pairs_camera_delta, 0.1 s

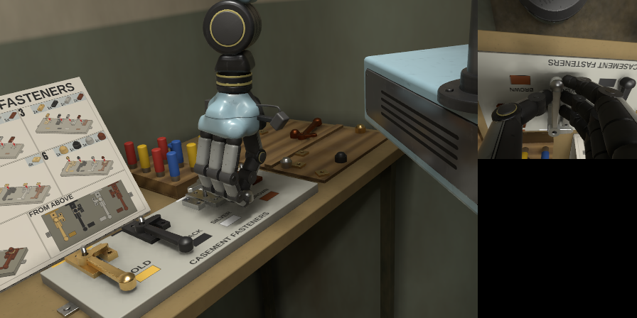R -5 51 818, 1 94 34, -65 27 -71, 10, tips 0 -19 175, 30 16 178, 0 14 178, -30 13 178. Base. Camera 401, -11 -93 -35

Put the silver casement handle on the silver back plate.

position x=+0 y=+5 z=+2 rotation rx=+0.1 ry=-0.1 rz=+0.0 grip=-10 thumb thumb_x=+0 thumb_y=+21 thumb_z=-9 index index_x=+0 index_y=-12 index_z=-5 middle middle_x=+0 middle_y=-14 middle_z=-5 ring ring_x=+0 ring_y=-11 ring_z=-5 | base forward=+0 left=+0 turn_left=+0.0
